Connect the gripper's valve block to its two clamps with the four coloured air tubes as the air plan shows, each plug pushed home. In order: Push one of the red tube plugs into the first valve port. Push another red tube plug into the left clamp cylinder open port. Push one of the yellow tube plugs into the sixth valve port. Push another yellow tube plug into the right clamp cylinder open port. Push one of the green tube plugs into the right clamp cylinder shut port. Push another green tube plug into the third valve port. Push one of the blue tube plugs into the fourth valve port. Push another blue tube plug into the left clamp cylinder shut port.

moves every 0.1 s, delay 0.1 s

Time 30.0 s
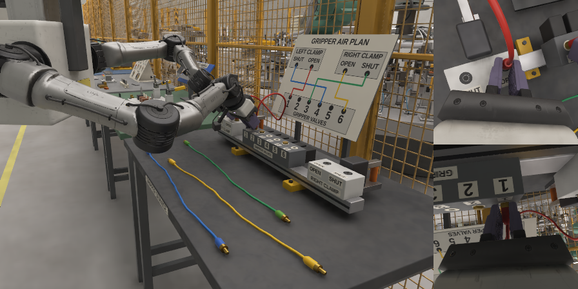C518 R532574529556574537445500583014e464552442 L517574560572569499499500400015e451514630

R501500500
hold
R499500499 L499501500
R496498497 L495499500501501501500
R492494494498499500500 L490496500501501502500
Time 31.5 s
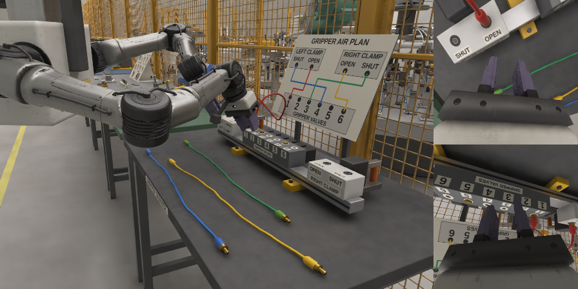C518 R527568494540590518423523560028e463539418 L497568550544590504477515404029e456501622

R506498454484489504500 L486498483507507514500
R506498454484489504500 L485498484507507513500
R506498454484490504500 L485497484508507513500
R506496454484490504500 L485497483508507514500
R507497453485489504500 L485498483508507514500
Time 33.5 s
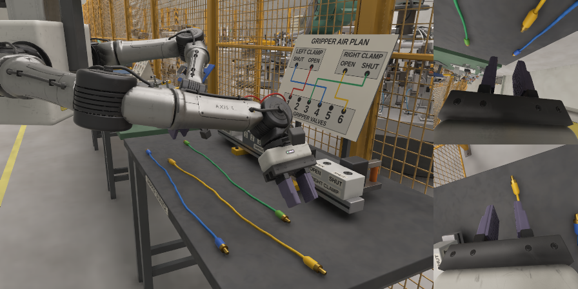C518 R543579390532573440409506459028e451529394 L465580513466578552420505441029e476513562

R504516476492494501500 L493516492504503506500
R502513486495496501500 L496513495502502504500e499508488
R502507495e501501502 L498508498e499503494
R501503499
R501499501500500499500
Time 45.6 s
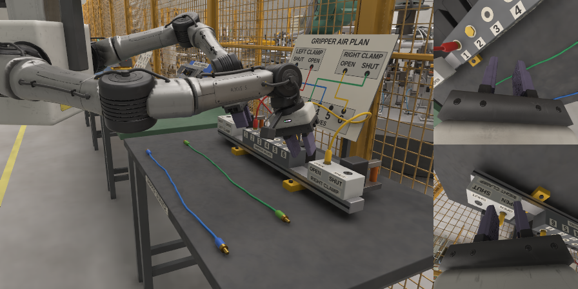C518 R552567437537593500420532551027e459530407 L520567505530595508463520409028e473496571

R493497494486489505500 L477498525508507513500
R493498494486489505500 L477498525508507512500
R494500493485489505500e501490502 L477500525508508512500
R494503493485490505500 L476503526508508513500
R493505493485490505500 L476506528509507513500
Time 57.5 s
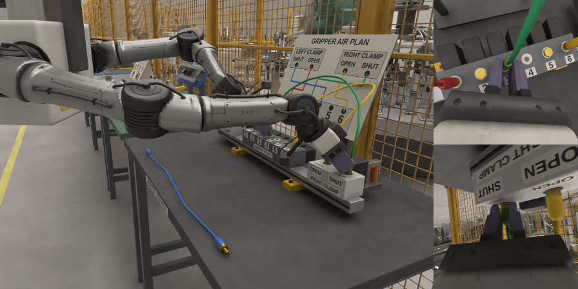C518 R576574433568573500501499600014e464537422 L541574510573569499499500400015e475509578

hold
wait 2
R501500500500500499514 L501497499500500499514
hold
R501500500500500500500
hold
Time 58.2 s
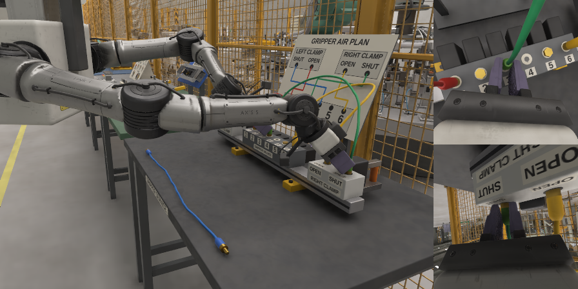C518 R576574433568573500501499600016e464537422 L541574510573569499499500400015e475509578

hold
R499500500
R497499500 L497501501
R493495500499499501500 L492498501501501501500
R486493499497497502500 L485495500502502503500
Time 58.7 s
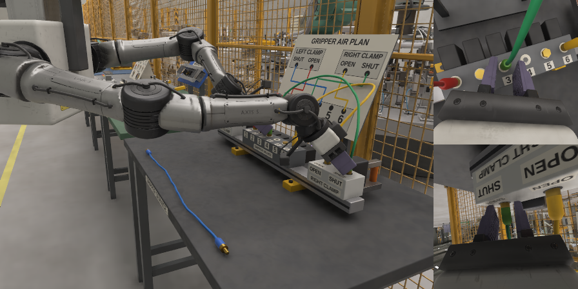C518 R576574433568573500501499600028e464537421 L541573510573568499499500400029e475509578

R478492498495495503500 L477493501503503505500
R473493497493493505500 L472493502504504506500
R472493495490490506500 L468494504506505508500e495482509
R474494493489488507500 L469495505507506510500e495482506
R478496491488488508500 L471497506507507512500e495484507
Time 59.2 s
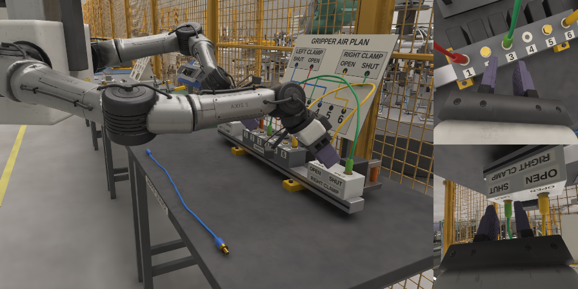C518 R565570432563577499490510599028e458537407 L528570510567574499492506400029e473503582

R481498490488487509500 L473498506507507512500
R482498490487487509500 L474498506508507512500
R481498489487487508500 L475499506508507512500
R482498490488487508500 L475499506507507511500
R482498489488487508500 L474499507507507511500
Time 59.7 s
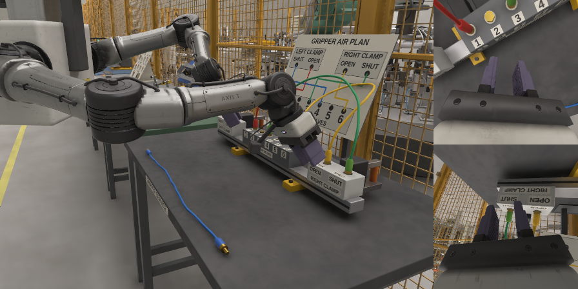C518 R554568427553585493465529589028e454533399 L514568513550587502478515404029e471497585

R482498491488487508500 L474499507507507512500e497491502
R482498490488488508500 L474498507508507512500
R482497489487488508500 L474498506508507511500
R482498489487487508500e495489491 L474498506507507511500
R482498489488487508500 L475498507507506512500
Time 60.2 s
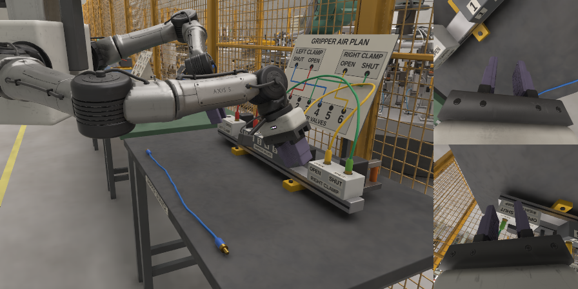C518 R544567421542589483440541568028e450528393 L499567517530595509460522411029e469492587

R482497489488488508500 L474498507508506512500
R482497489488488508500 L474498507507507511500
R482499489488487508500 L474499507507507511500
R482502489488487508500 L473501507507507512500e500497497
R481504489487488508500 L472504507508507512500
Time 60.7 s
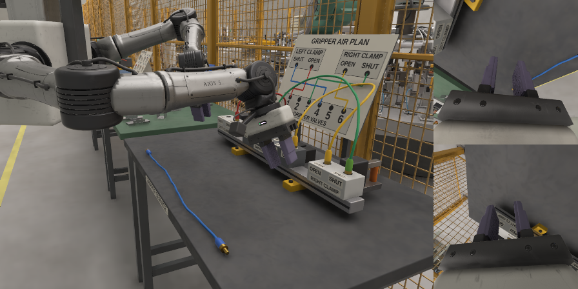C518 R534566415534590472420544542028e446524388 L485566521512597519445523420029e469491587

R481506488487488508500 L472507508508507511500
R480508488487487509500 L472509508507507511500
R480509488488487508500 L471509508507507511500
R481509488488488508500 L471509508508506511500
R480510487488488508500 L471510508508507512500
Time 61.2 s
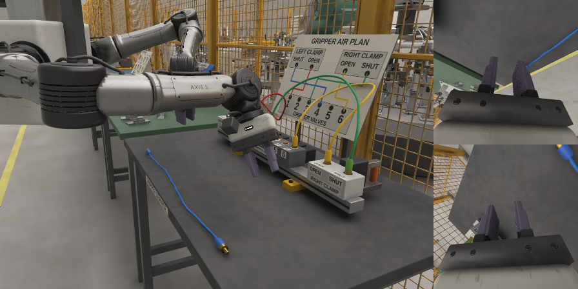C518 R524570409530586459408538512028e441524382 L470570525496595532431520431029e471493584

R480510488487487508500 L471510508507507512500e503506491
R480510488487487508500 L471509508507507511500
R481510488488488508500 L471509508507507511500
R481509487488488508500 L471509508508507512500
R481510488488487508500 L471510508508507512500
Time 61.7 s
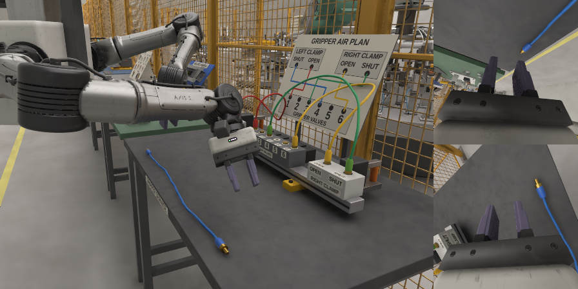C518 R514575402529579447404523483028e436524377 L455575529482587545419512443029e473498579

R481512488488487508500e490498492 L472512508507507511500
R482514489488488508500 L473514507507506511500
R484516490489490507500 L477516507506505509500
R487518492491492505500 L482517505505505508500
R492516495494494503500 L488515504503503506500
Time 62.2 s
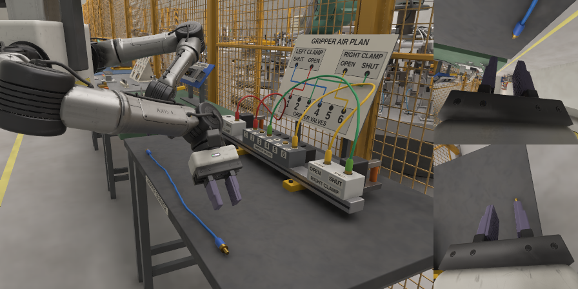C518 R504582396531571437409504460028e431525374 L441582533472577558412503453029e475507573

R495511498497496502500 L493511502502502503500
R498505499 L497505501501501501500
hold
hold
hold
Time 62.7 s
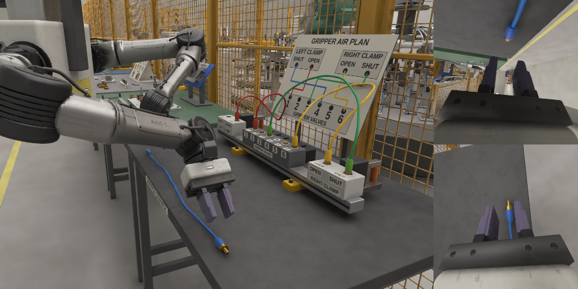C518 R503586395533569435411501455028e431526373 L438586533470574561410500456029e476510571

R500506500500501500500 L500505500
R500512500 L500512500500501500500
R500520499500502501500 L499520501
R500524499 L499525501500502500500
R500524500500501500500 L499524501
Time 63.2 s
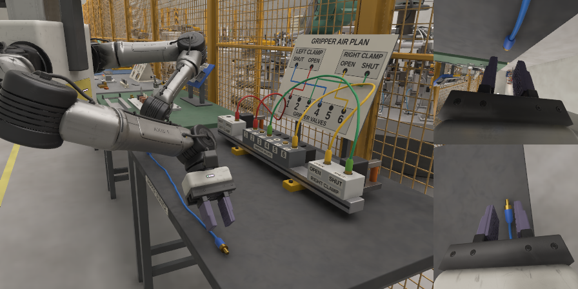C518 R503593394531569435410500457028e432529375 L438594534471573561409500457029e476516570

R500519500 L500519500e501509495
R500513499e505503504 L500512500
R500507500e504500503 L501507500
R501502500
L500501500
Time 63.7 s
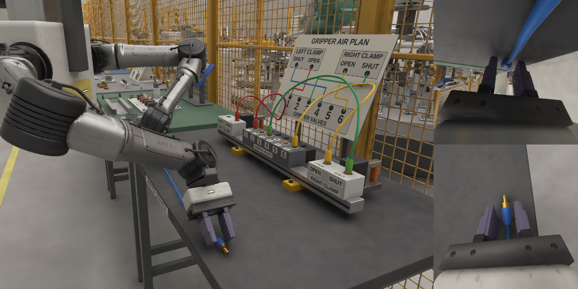C518 R503599394531569435409500458028e434531376 L438600534472574561409500458029e476519568

hold
hold
R500500500500501500472 L500500500500500500472
hold
R500500500500500500500
hold
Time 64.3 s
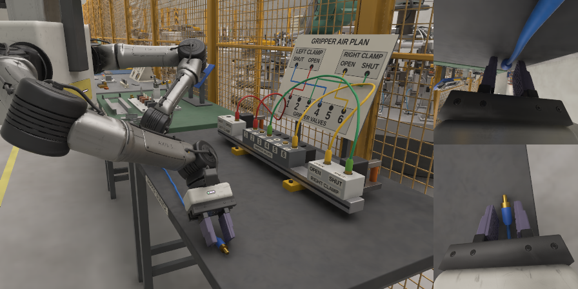C518 R503600394530569434409500458027e434531376 L438600534472574561409500458029e476519568

hold
hold
hold
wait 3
R500495503501501500500 L501495501499500499500
R501488507502502499500 L503488502499499498500
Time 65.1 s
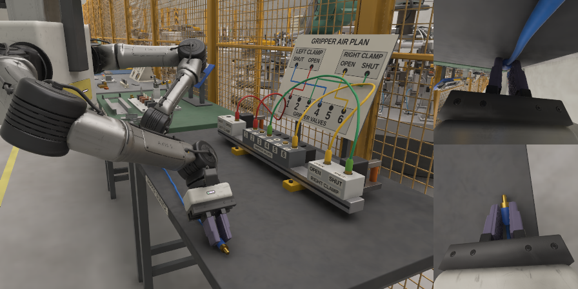C518 R503600394530569434409500458014e434531376 L438600534472574561409500458015e476519568

R504478513504503498500 L508479504498497496500
R506472518506505498500 L512471507497496495500
R509467525509507497500 L516467510495495492500
R510466530512509496500 L518466512493494490500
R511469534514510495500 L520468513492493489500
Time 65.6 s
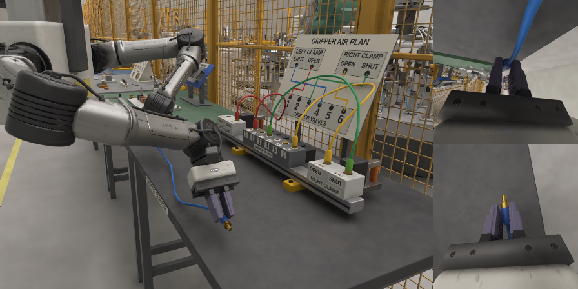C518 R506586404528575440406509467014e437526378 L443586537476580555413506452015e474505581

R512472535515511494500 L522471513492492488500
R512473535515511494500 L523473513492492487500
R512473535515511495500e515491514 L522473513492492487500
R513473536515512495500e515489514 L522473513492492487500
R513472536515511494500e514492515 L523472513492491487500
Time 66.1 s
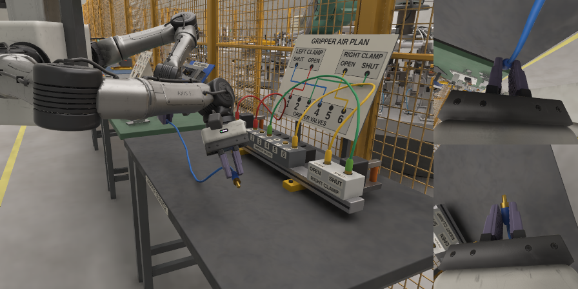C518 R511573420525586455403523488014e442523383 L454573544487591540422516440015e467493597

R513472536515511494500e513496514 L524472513491491487500
R513473535515511494500e513496515 L523472513491492487500
R514476536516511495500e513495516 L524475514492492487500
R515478538516511494500 L525478515492492487500
R517483539515512494500 L528483516492492487500
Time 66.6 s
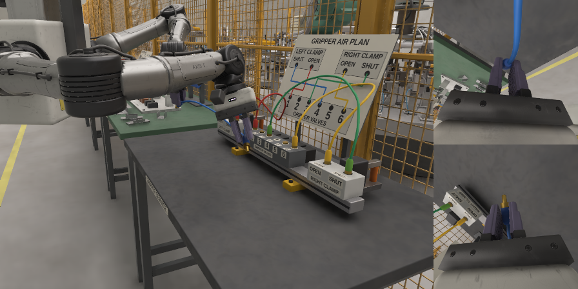C518 R518558439527593475406532516014e449520391 L466558551504597525437522426015e455485615

R519488540515512494500 L530487517492492487500e480502526
R520493541515511494500 L531492517492492487500e482505524
R521494541515511494500 L532494518491492486500e483509523
R522495541515511494500 L532496518491492486500e484511522
R523496542515511494500 L533496519492492487500
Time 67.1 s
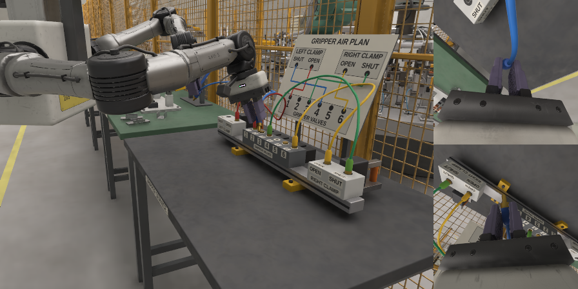C518 R529552463534594496418532547014e459522407 L483552561527596511456523413015e443489631

R522497542515511494500 L533496519492492487500
R522496541515511494500 L532495518491492487500
R521496540515511494500e509505525 L531496518491492487500
R521498539516511494500e509507526 L530498517492491487500
R518504535515511493500e506512521 L526503515492492486500
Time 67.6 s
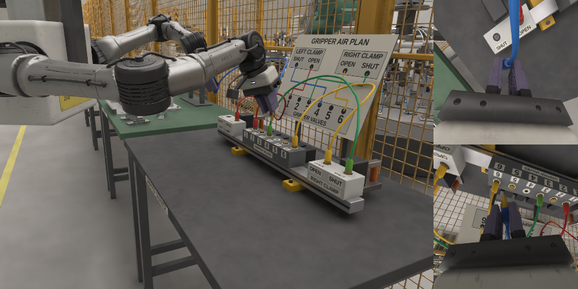C518 R540550485544589513432523570014e465525421 L500550571547588503475517405015e437496639

R513511529515511493500e503514513 L521510512492492486500
R508518522515511494500e500519506 L514519509492492487500
R504524515514510495500 L509524505492492488500
R502527510512509495500 L505527503492493489500
R501527507510508495500 L503527501494495491500
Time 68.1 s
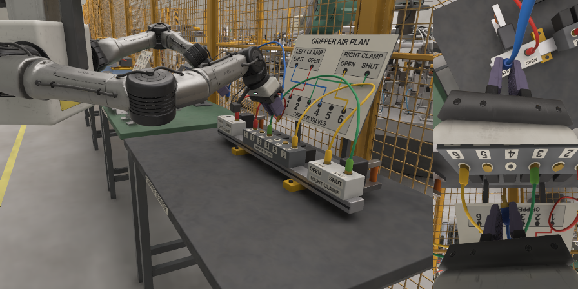C518 R545557497555579525448510585014e466533425 L509556576565576500491508401015e435503642

R500524504508506497500 L501524500496497494500
R500520501506504498500 L500520500497497496500e502510501
R501513500503502498500 L500514500498498497500e501506501
R501509500502501499500 L501509500499499498500e502504499
R500504500
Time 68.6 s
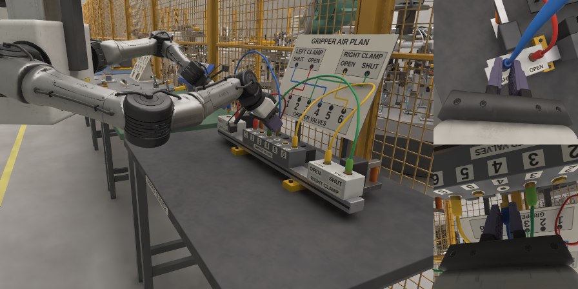C518 R546569499563572529457501590014e463544424 L509568576573568499498501400015e436511643

hold
hold
hold
hold
hold
